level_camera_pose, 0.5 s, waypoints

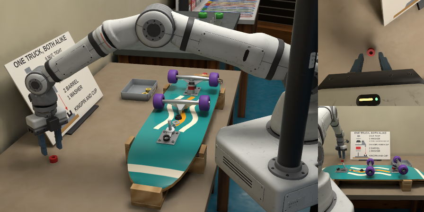R -349 621 1035, -1 100 0, 72 1 70, 41. Base. Camera 1489, -1 43 90, 100 3 0
R413655509499600500572501570041 B500500500

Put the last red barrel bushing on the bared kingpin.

R413663509499600500572501570034
